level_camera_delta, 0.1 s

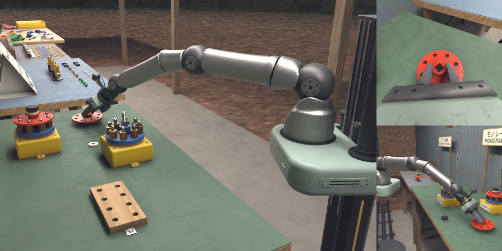R -423 482 1440, -68 64 35, 46 0 89, 35. Base. Camera 527, 0 35 94, 100 0 0

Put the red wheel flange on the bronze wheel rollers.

R515457477500496500490
